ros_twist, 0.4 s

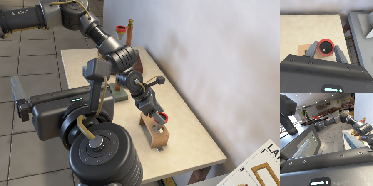R 339 -155 1314, -20 98 -7, 98 19 -5, 110. L 724 59 944, 63 -23 -74, -34 -94 0, 55. Base. Camera 323 -519 1567, 36 71 -61, 92 -36 13

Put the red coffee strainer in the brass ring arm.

right_twist: {linear: {x: 0.000, y: 0.000, z: 0.000}, angular: {x: 0.00, y: 0.00, z: 0.00}}
right_gripper: {position: 0.110}
left_twist: {linear: {x: 0.001, y: -0.001, z: 0.039}, angular: {x: 0.00, y: 0.00, z: 0.00}}
left_gripper: {position: 0.047}
cmd_vel: {linear: {x: 0.000, y: 0.000}, angular: {z: 0.000}}
